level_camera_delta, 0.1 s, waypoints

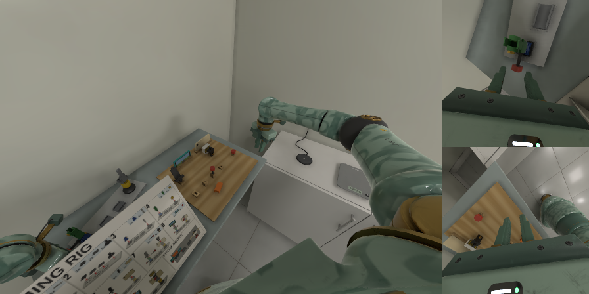R 185 477 530, -1 100 0, 49 1 -87, 20. L -525 579 132, -31 91 27, 89 38 -25, 40. Base. Camera 1527, 0 67 75, 100 0 0

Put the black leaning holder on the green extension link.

R500500501499501500500 L498434501500500500500 B500500500
